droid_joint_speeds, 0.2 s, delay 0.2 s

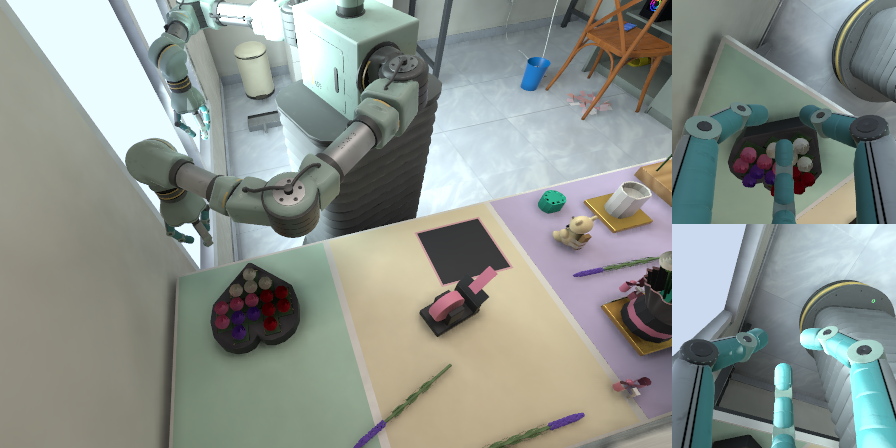R joints 91 62 -93 123 -125 106 52, 406 -301 149, 0 0 -100, -90 43 0, 34, tips 0 -25 147, 22 13 146, -22 12 146. L joints 82 22 -78 84 -140 121 -119, 555 99 149, 0 0 -100, -74 -67 0, 34, tips 0 25 146, 22 -12 146, -21 -12 146. Torso joints 332. Base. Camera 530 705 791, -31 -54 -78, -82 57 -6

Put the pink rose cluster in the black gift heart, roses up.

done
